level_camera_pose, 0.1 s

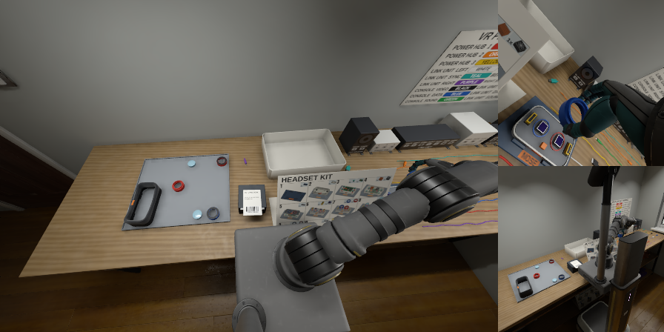R 627 545 332, 0 100 0, -11 0 99, 48, tips 14 9 104, 18 70 105, 3 69 105. Base. Head -5 55. Camera 1540, 0 82 57, 100 0 0
R657636333500600500489500599048t500500500i500500500m500500500 B500500500 E500500

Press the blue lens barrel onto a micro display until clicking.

R657648333500600500489500599033t501521497i499488499m501492499
